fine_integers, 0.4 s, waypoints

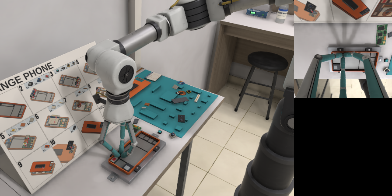R 413 238 31, 0 0 -100, -54 -84 0, 5, tips 0 -9 200, 8 4 199, -8 5 200. Base. Camera 50 680 626, 43 -70 -56, -84 -54 3
41253,23809,3142,30150,-8806,0,531,0,-921,19966,781,439,19936,-769,467,19960,0,0,0

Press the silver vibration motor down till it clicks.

41221,23922,3678,30159,-8793,7,601,0,-943,19973,812,518,19985,-795,493,19971,11,-11,1
